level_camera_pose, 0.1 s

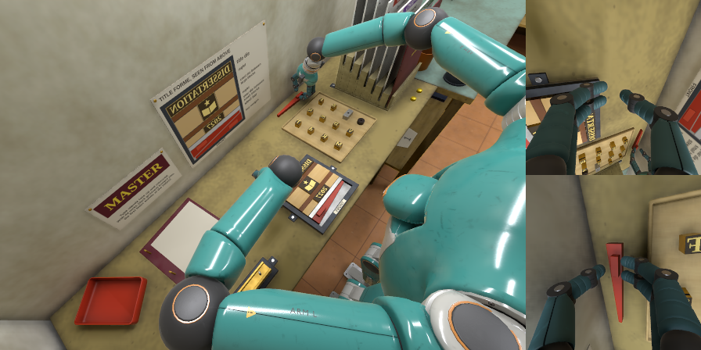R 100 698 831, -18 95 27, 67 32 -67, 21, tips 0 -20 146, 12 18 147, -12 18 147. L -43 646 352, -23 91 35, -71 -40 58, 17, tips 0 18 145, 12 -16 147, -12 -17 147. Base. Camera 740, -7 85 52, 100 8 0
R525675458482595527567532433021t500500500i500500500m500500500 L489661338477591535429460558017t500500500i500500500m500500500 B500500500

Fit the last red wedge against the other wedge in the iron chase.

R525678458482595527567532433022 Li500501500
